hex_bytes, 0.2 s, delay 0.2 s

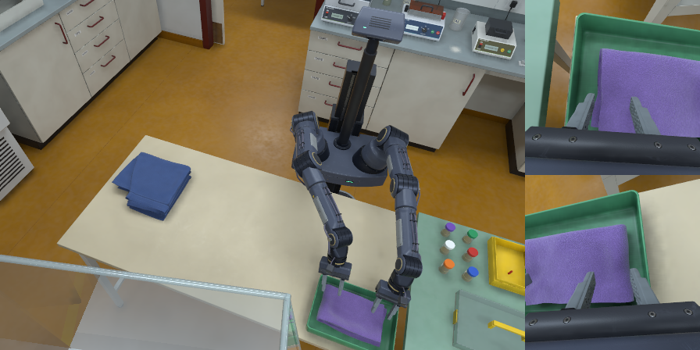R 321 1325 540, -3 87 -50, -92 17 34, 50. L 500 1340 463, -23 89 -39, -93 -9 35, 50. Base. Camera 1410, 4 77 63, 100 -5 0

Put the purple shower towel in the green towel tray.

8047FE7608207AD8178C780180F79A8247AA81C8B2800800800
